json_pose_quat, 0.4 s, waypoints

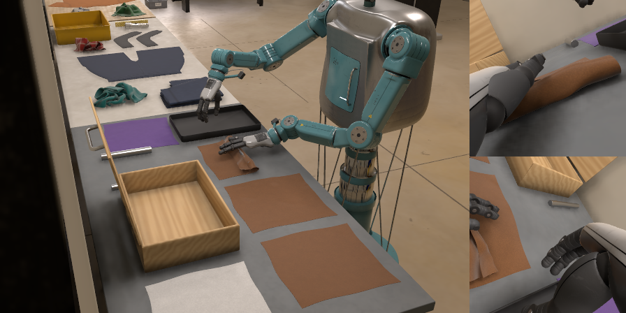R 570 -174 949, 0 0 -100, 82 58 0, 53, tips 15 13 124, 21 81 125, 4 81 125. L 500 -42 824, 43 -30 -85, -90 -17 -39, 29, tips 56 -104 74, 27 -143 97, 4 -153 102. Base. Camera 1080 1492 1736, -30 -82 -48, -94 34 0
{"right": {"position": [0.570, -0.174, 0.949], "rotation": [0.000, 0.459, 0.889, 0.002], "gripper": 0.053, "thumb": [0.015, 0.013, 0.124], "index": [0.021, 0.081, 0.125], "middle": [0.004, 0.081, 0.125]}, "left": {"position": [0.500, -0.042, 0.824], "rotation": [0.034, -0.715, 0.645, -0.268], "gripper": 0.029, "thumb": [0.056, -0.104, 0.074], "index": [0.027, -0.143, 0.097], "middle": [0.004, -0.153, 0.102]}, "base": [0.000, 0.000, 0.000]}

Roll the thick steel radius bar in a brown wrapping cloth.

{"left": {"position": [0.475, -0.042, 0.831], "rotation": [0.046, -0.712, 0.646, -0.271]}}
